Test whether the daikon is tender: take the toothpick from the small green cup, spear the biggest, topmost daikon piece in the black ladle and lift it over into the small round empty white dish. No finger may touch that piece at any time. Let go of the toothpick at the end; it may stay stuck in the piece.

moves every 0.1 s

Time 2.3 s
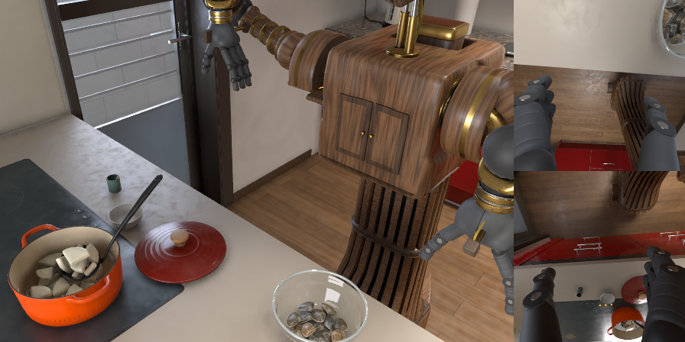C532 R477609544500600500572500431126t500425645i523574647m500574647r477574647e485584622 L588636385500600500428500569126t500576645i523426647m500426647r477426647e654539423

hold
Ri500503499r500503499
Ri500511495r500511495
Ri500517491r500517491
Ri500521487r500521487
Ri500517489r500517489
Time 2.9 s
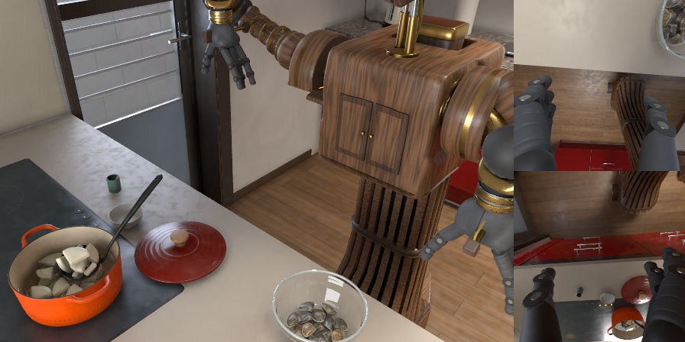C532 R477609544500600500572500431126t500425645i523592637m500574647r477592637e485584622 L588636385500600500428500569126t500576645i523426647m500426647r477426647e654539423

Ri500512492r500512492
Ri500508494r500508494
hold
Rt500501500m500499500
R495504498t500509500m500491500
R486511494t500512500m500488500
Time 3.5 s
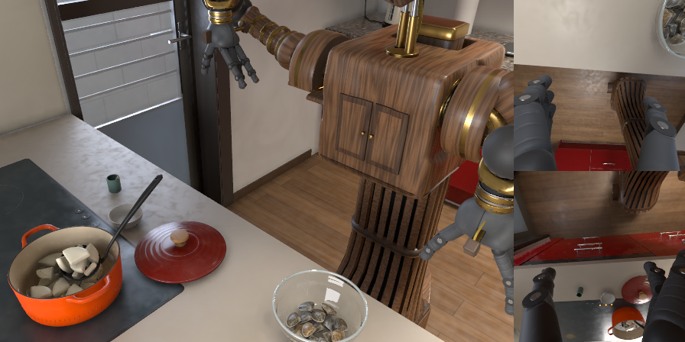C532 R476610543500600500572500431126t500427645i523603629m500571647r477603629e484585622 L588636385500600500428500569126t500576645i523426647m500426647r477426647e654539423

R486512493t500511500m500489500
R493506496t500509499m500490499
Rt500507499m500489499
Rt500507500m500489500
Rt500507500m500488500
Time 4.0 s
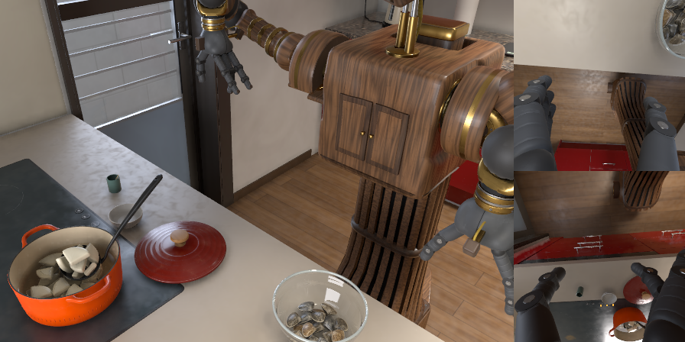C532 R473613542500600500572500431094t500441645i523603629m500552646r477603629e482586620 L588636385500600500428500569126t500576645i523426647m500426647r477426647e654539423

Rt500507500m500487500
Rt500508500m500488500
Rt500508500m500488500
R501497501t500509500m500488500e499500500 L501497500
R501490501t500509500m500488500e499493500 L501490500e500491500
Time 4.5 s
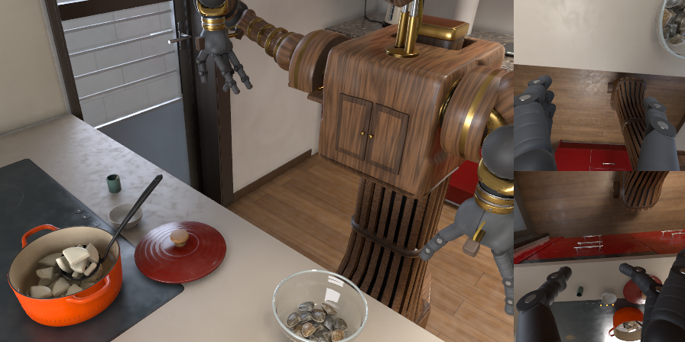C532 R473612542500600500572500431067t500451645i523603629m500535647r477603629e482586620 L588636385500600500428500569126t500576645i523426647m500426647r477426647e654538423

R500483500t500510500m500488500e501481500 L500483501e500483500
R500478500t500509500m500490500e505470502 L500478501e500479501
R500477500t500511500m500495500e507468502 L500477500e500479501
R501480499t500511500m500496500e500480500 L501480500e500480500
R501487500t500512500m500498500e491499497 L501488500e500485498
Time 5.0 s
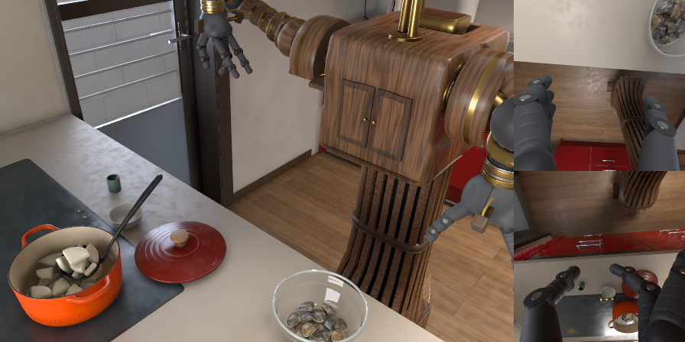C532 R473601542500600500572500431041t500464645i523603629m500522647r477603629e484573621 L588625385500600500428500569126t500576645i523426647m500426647r477426647e654528423

R499496500t500513500e492505497 L499496500
Rt500505499i500499500m500492498r500499500
Rt500503499i500500499m500499500r500500499
Rt500505499i500500499m500496499r500500499
Rt500513497i500497503m500487495r500497503
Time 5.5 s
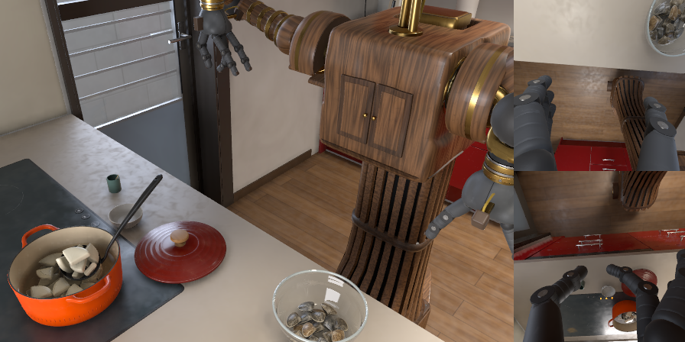C532 R473600542500600500572500431026t500474645i523602629m500518646r477602629e482575620 L588624385500600500428500569126t500576645i523426647m500426647r477426647e654526423

Rt500501500i500501500m500502500r500501500
R498500499499499500500t500500501m500506502
R496500497498497500500
R492501495498496500500
R489501494497494501500
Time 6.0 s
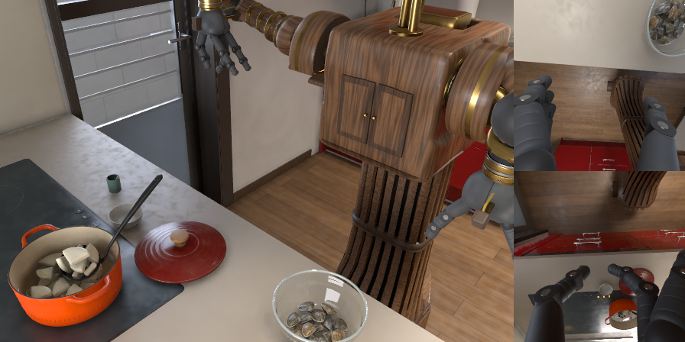C532 R471601540500600498575499434025t500477645i523603629m500520647r477603629e481575620 L588624385500600500428500569126t500576645i523426647m500426647r477426647e654526423

R486501492495492501500m500501500
R481503489494490501500
R477504488494488502500 L500500501
R478504488493487503500e487524490 L503499502
R476505487492486504500e477544478 L502499501
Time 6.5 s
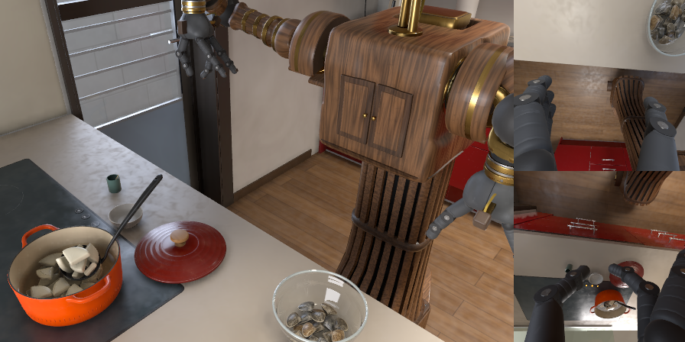C532 R460603534499599487587494451026t500477645i523603629m500521647r477603629e475585616 L589624386500600500428500569126t500576645i523426647m500426647r477426647e655526423

R470508484492485504500e486529486
R466512483493485504500e498505497 L496500499
R466514485493485505500e500500500 L498500500
R468514488493484506500e503494503
R468517487493484507500e490530484
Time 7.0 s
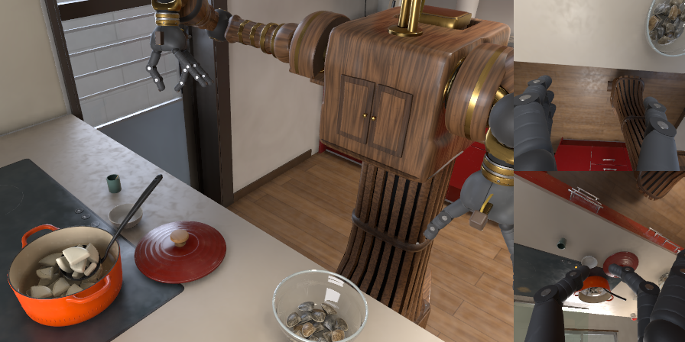C532 R442610526498596473598496479026t500477645i523603629m500521647r477603629e472592613 L587624386500600500428500570126t500576645i523426647m500426647r477426647e654526423

R467520483494484508500e482554472 L502499500
R465525481495484507500
R465528485496485507500
R471530488497485507500
R475530491498486508500
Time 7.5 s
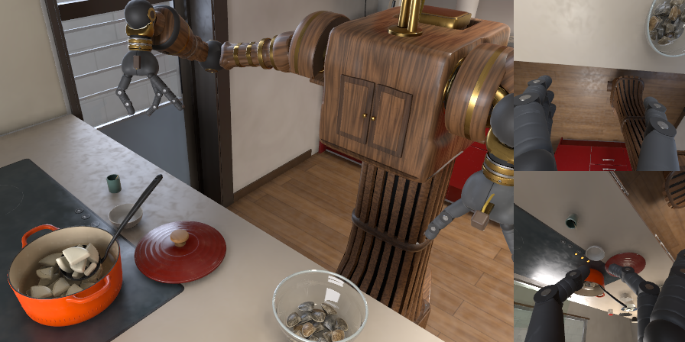C532 R424624517496593463599508510026t500477645i523603629m500521647r477603629e466616600 L588624385500600500428500569126t500576645i523426647m500426647r477426647e654526423

R476531491498487507500
R478533491499488506500
R481534492500489506500
R484531494501489506500
R488528495501490505500
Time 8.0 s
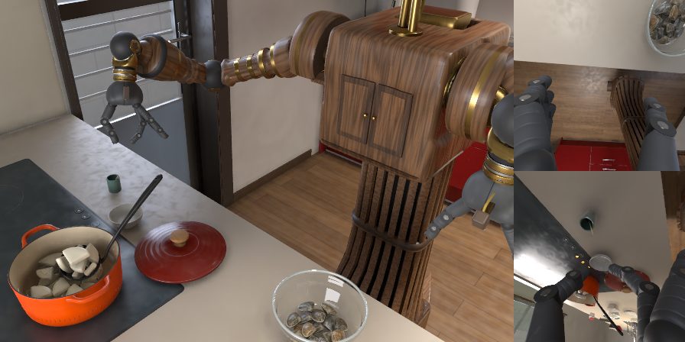C532 R412642513495592460593520533026t500477645i523603629m500521647r477603629e466629592 L588624385500600500428500569126t500576645i523426647m500426647r477426647e654526423

R491526496501492504500
R493524496501493503500
R494520497501494503500
R496514498501495502500
R498509499500497501500
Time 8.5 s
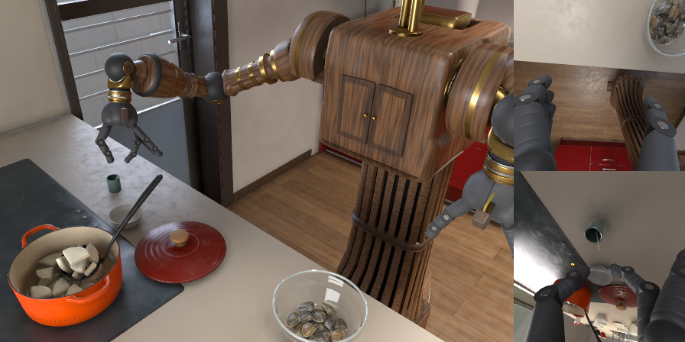C532 R408654510495592461586524545026t500477645i523603629m500521647r477603629e468636587 L588624385500600500428500569126t500576645i523426647m500426647r477426647e654526423

R499504499500499501500
hold
R501500500 L501500500
R501500501
hold
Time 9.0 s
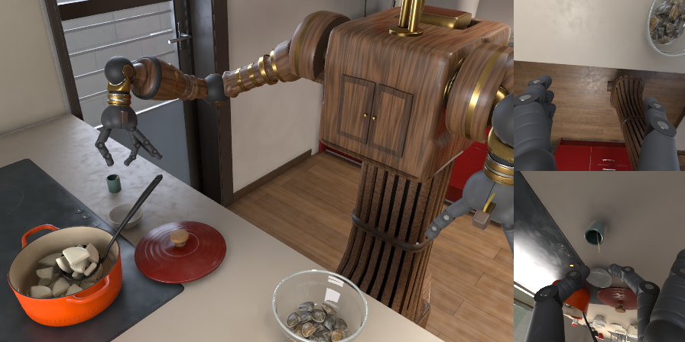C532 R408656510495592461585524546026t500477645i523603629m500521647r477603629e468636587 L588624385500600500428500569126t500576645i523426647m500426647r477426647e654526423

R500500501t500501500m500499500
R500503500t500502499i500499501m500498499r500499501
R499507499t500504500i500499500m500497500r500499500
R498513498t500502500m500498500 L500500500
R497517498t500501500i500499500m500499500r500499500
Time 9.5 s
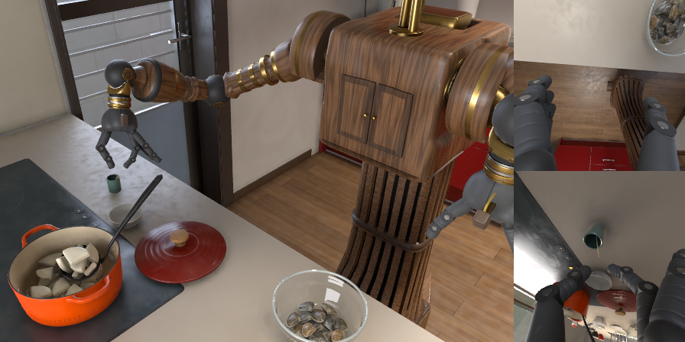C532 R407659510495592461585524546022t500479645i523600632m500519647r477600632e469638586 L588624385500600500428500569126t500576645i523426647m500426647r477426647e655526422

R496516499t500501500i500502498m500498500r500502498
R496513499i500503497r500503497
R498510500t500505500i500505496m500495500r500505496
R500505501t500505500m500495500 L502499501
R499501501t500505500m500495500 L500499500
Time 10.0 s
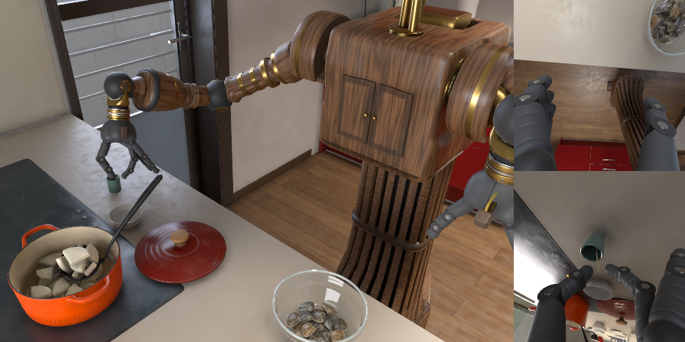C532 R406666510495592461585524546015t500483645i523600632m500515647r477600632e470641585 L589624386500600500428500569126t500576645i523426647m500426647r477426647e655526423

Rt500505500i500503497m500495500
Rt500505500m500495500 L497500499
R500500501t500505500m500495500
Rt500505500m500495500
Rt500505500m500495500
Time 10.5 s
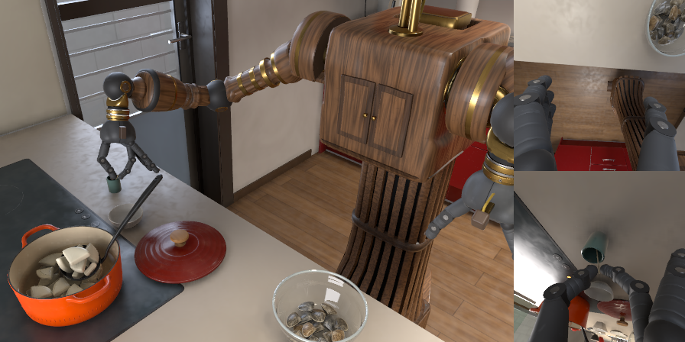C532 R405666510495592461585524546001t500489645i523600632m500508647r477602630e470641585 L588624385500600500428500569126t500576645i523426647m500426647r477426647e654526423

Rt500505500
Rt500501499i500503498m500498499
Rt500500499i500502498r500499500
Ri500501499
Ri500499500
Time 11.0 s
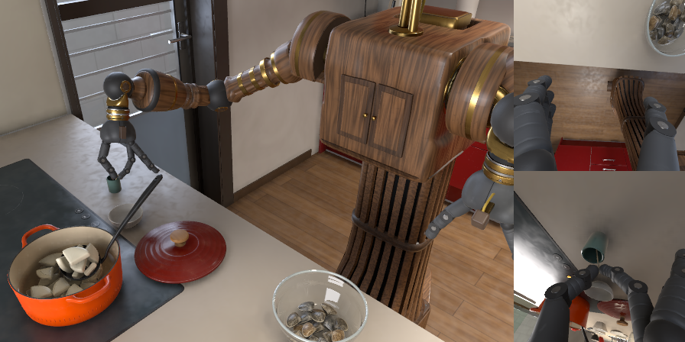C532 R405666510495592461585524546000t500490645i523601631m500507647r477599633e470641585 L588624385500600500428500569126t500576645i523426647m500426647r477426647e654526423

hold
Ri500499501 L501500500
R502499499m500499499r500504497
Ri500499501
hold
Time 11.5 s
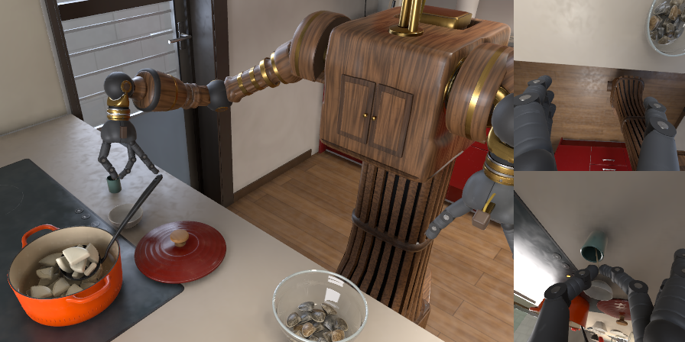C532 R406666510495592461585524546000t500490645i523600632m500507647r477598633e470641585 L588624385500600500428500569126t500576645i523426647m500426647r477426647e654526423

hold
R502494499t500502499m500497499
R504487498t500503499i500498502m500496498r500499500
R506481496i500496503m500495498r500498501
R508477494i500494504r500498502
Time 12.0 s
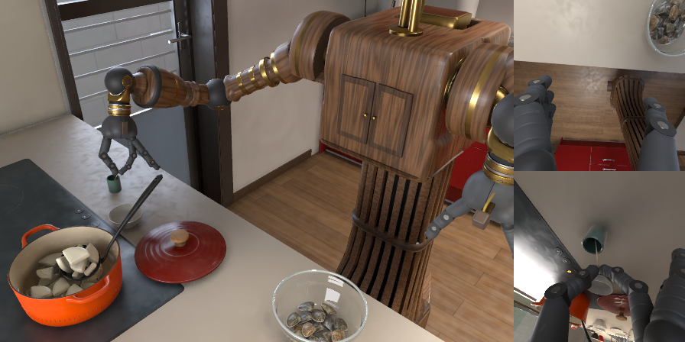C532 R407661509495592461585524546000t500490645i523597634m500507646r477596634e469640585 L588624385500600500428500569126t500576645i523426647m500426647r477426647e654526423

R509474493
R508474490499501499500i500497502r500502499
R502477478497503498500
R497480466496506496500
R493483457495509495500
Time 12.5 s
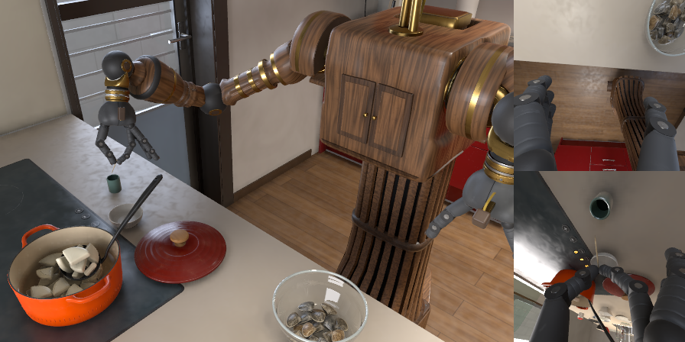C532 R410648499496591458588523541000t500490645i523592637m500507646r477596635e466640572 L588624386500600500428500569126t500576645i523426647m500426647r477426647e654526423

R490485452494511495500i500499501m500496499r500499501
R489486450493511494500
R490486451493511494500 L501499501
R491486451494511495500
R492487451494511495500
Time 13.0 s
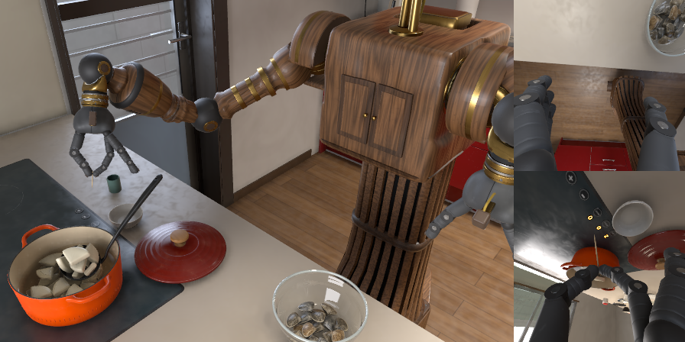C532 R404640471496586448597516519000t500490645i523591638m500507647r477595636e464638542 L588624385500600500428500569126t500576645i523426647m500426647r477426647e654526423

R494489451493511495500
R497491451493511495500
R501493452493511495500
R504494452492511495500 L501499501
R508497451492511495500
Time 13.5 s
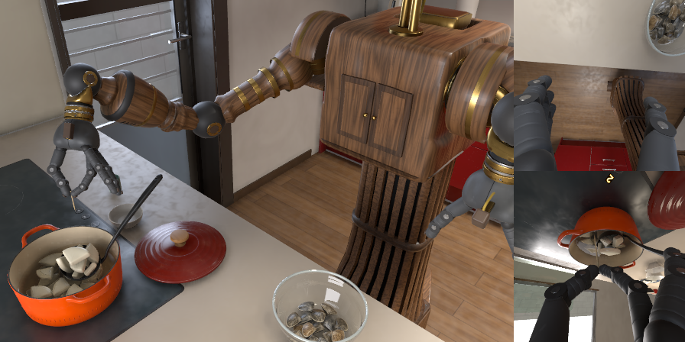C532 R403635444493579439600506497000t500490645i523591638m500507647r477595636e467632522 L588624386500600500428500569126t500576645i523426647m500426647r477426647e654526423

R511500451493511494500
R511501457494510495500
R510501465495509496500
R508500477496506497500
R505500487497503499500
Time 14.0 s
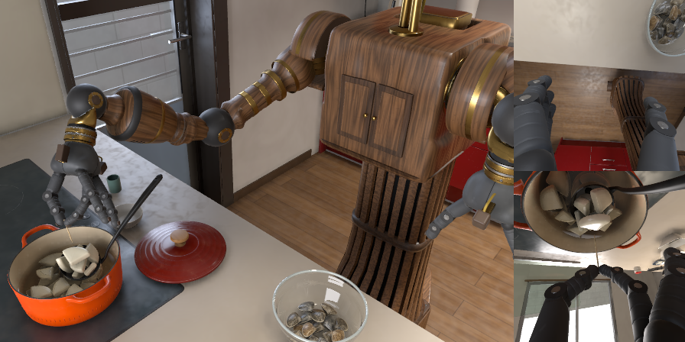C532 R408636422489573432598496480000t500490645i523591638m500507647r477595636e474631510 L588624385500600500428500569126t500576645i523426647m500426647r477426647e654526423

R501500495499502500500
hold
hold
hold
hold
hold
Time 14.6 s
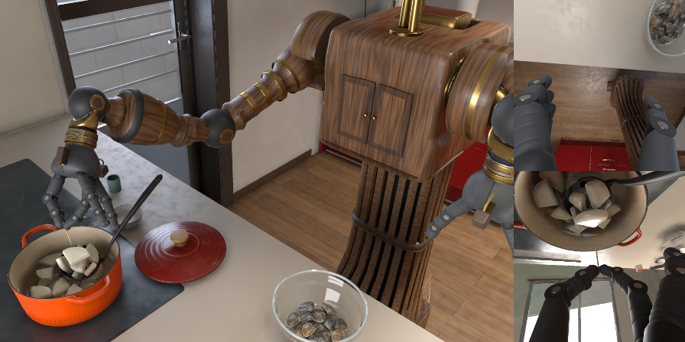C532 R408636420488572432597495478000t500490645i523591638m500507647r477595636e474631509 L588624385500600500428500569126t500576645i523426647m500426647r477426647e654526423

hold
hold
R501499502
R501498502 L501499501
R499500501
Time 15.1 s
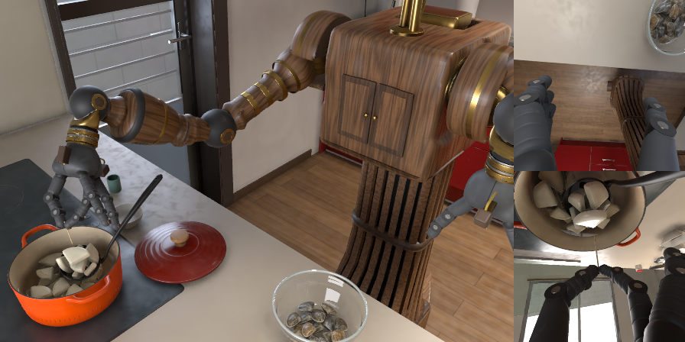C532 R409635420488572432598496478000t500490645i523591638m500507647r477595636e475632509 L588624386500600500428500569126t500576645i523426647m500426647r477426647e654526423

R498501500 L498500499
R498503501
R499505501
R500507502
R500509502
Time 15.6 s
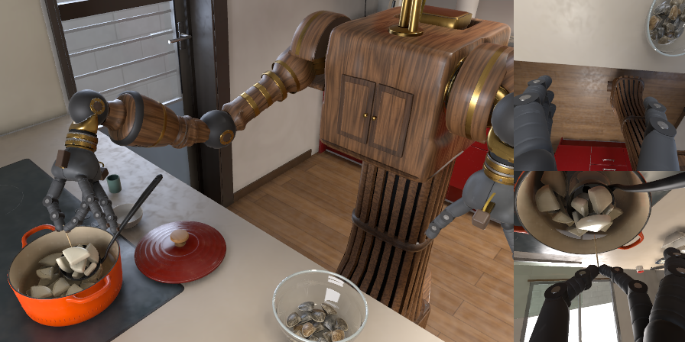C532 R408638421488572432597495478000t500490645i523591638m500507647r477595636e474632510 L588624385500600500428500569126t500576645i523426647m500426647r477426647e654526423

R501509500
R501508500
R500507501
R500507501
R500506501
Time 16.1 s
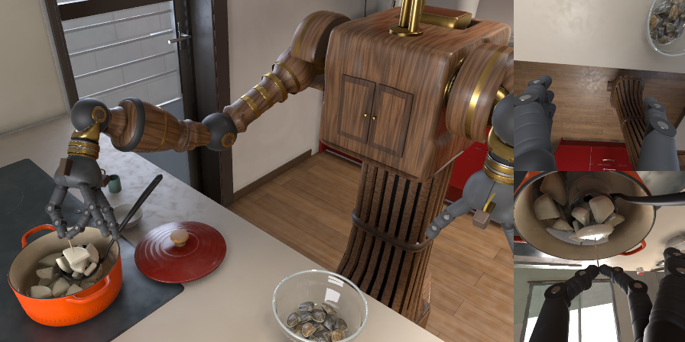C532 R408643421488572432597495478000t500490645i523591638m500507647r477595636e475635511 L588624385500600500428500569126t500576645i523426647m500426647r477426647e654526423

R500505501
R500503501
hold
R501496501
R501493499
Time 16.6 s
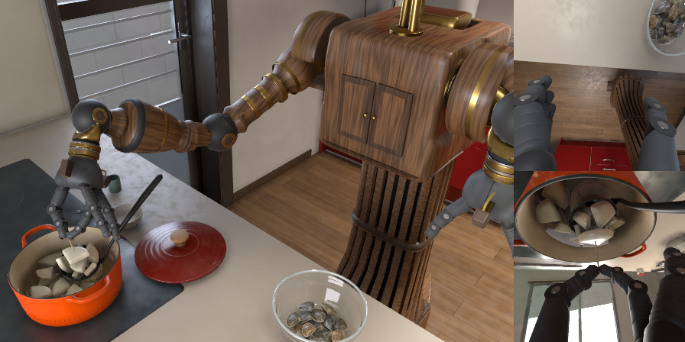C532 R408643422488572432597495478000t500490645i523591638m500507647r477595636e475636512 L588624386500600500428500569126t500576645i523426647m500426647r477426647e654526423

R501488498
R501485499
R500482500
R500481501
R500485501
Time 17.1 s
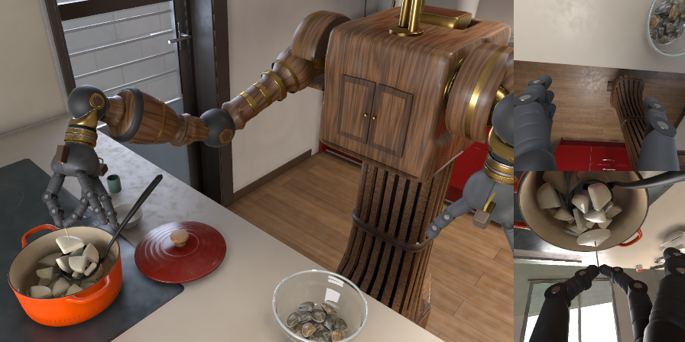C532 R408635421488572432598495478000t500490645i523591638m500507647r477595636e474632510 L588624385500600500428500569126t500576645i523426647m500426647r477426647e655526423

R500491501
R500495501 L499500500
hold
hold
hold
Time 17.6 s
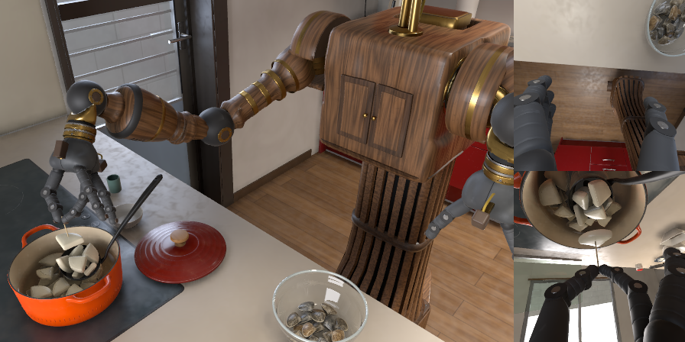C532 R408633422488572432597495478000t500490645i523591638m500507647r477595636e474630510 L587624385500600500428500569126t500576645i523426647m500426647r477426647e654526423

hold
L501499500
R501498503 L502499501
R499497507499500500500
R496496514
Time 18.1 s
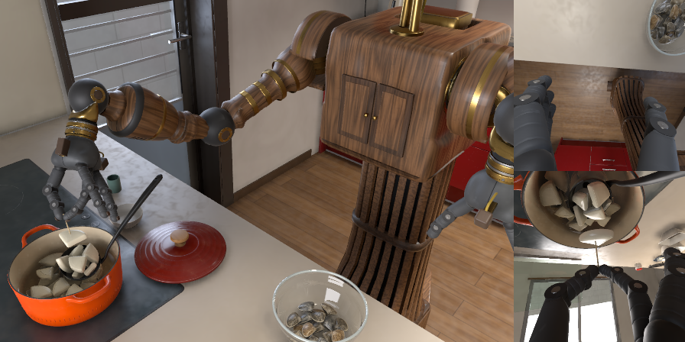C532 R408632423488572431598495478000t500490645i523591638m500507647r477595636e473631510 L588624385500600500428500569126t500576645i523426647m500426647r477426647e655526423

R494493523499500500500 L498500500
R494489533498500500500
R495487542498500500500
R495485547498500500500 L501499501
R496487549497499500500
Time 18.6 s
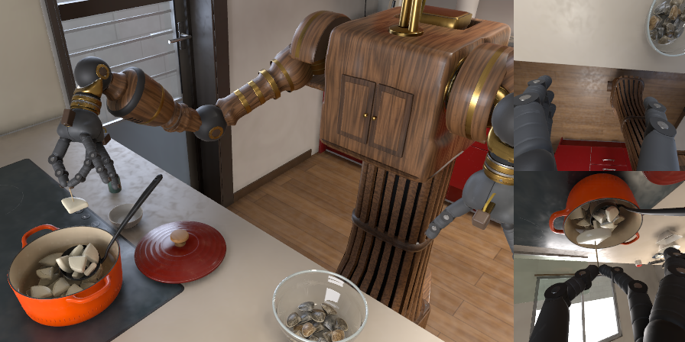C532 R405626444488569429597495478000t500490645i523591638m500507647r477595636e468636525 L588624385500600500428500569126t500576645i523426647m500426647r477426647e654526423

R500495549497499500500
R507506548497500500500
R515517543497500500500
R522526536
R525532529498499499500
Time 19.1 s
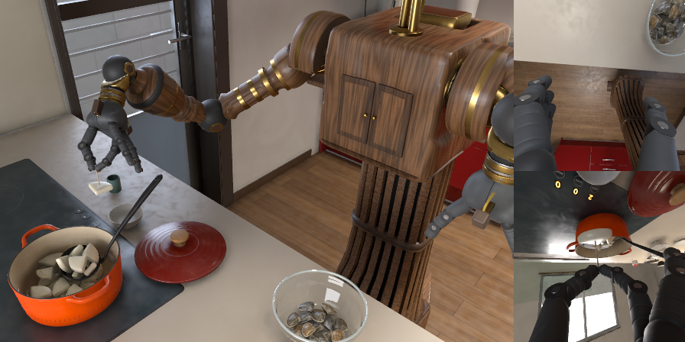C532 R412634468487566426597494478000t500490645i523591638m500507647r477595636e467645557 L588624385500600500428500569126t500576645i523426647m500426647r477426647e654526423

R522534523
R516533519
R511531515
R506525510499500500500
R502516504
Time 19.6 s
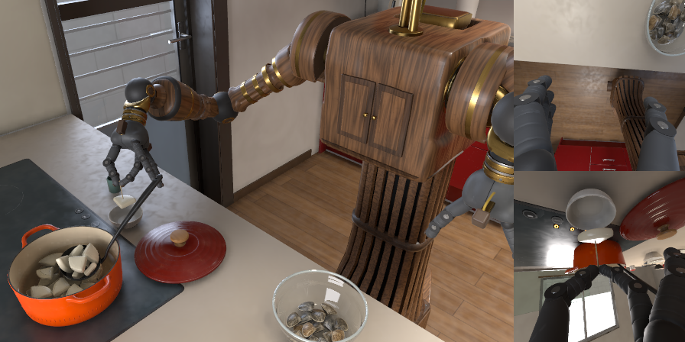C532 R419650477488564425597493479000t500490645i523591638m500507647r477595636e474649580 L588624386500600500428500569126t500576645i523426647m500426647r477426647e654526423

R500509500
hold
hold
R501499501
hold
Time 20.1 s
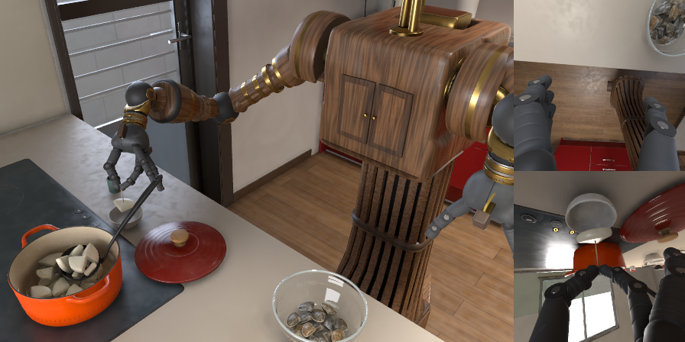C532 R419652476488564424598493479000t500490645i523591638m500507647r477595636e475649581 L588624385500600500428500569126t500576645i523426647m500426647r477426647e654526423

R500501502
R500505501
R500509501
R500514501
R500516501
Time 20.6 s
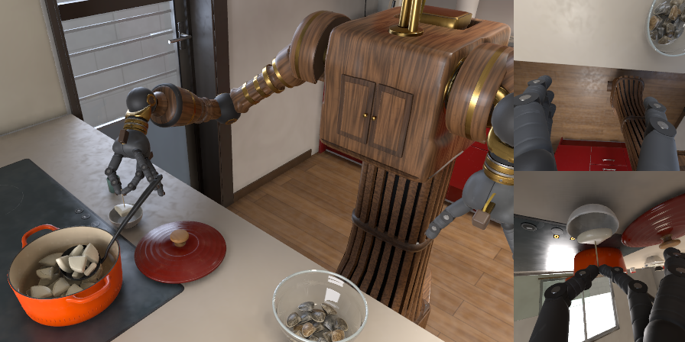C532 R419657477488564424598493479000t500490645i523591638m500507647r477595636e476651582 L588624385500600500428500569126t500576645i523426647m500426647r477426647e654526423

R501515501
R501512501
R500509500
R500505500
R500502500
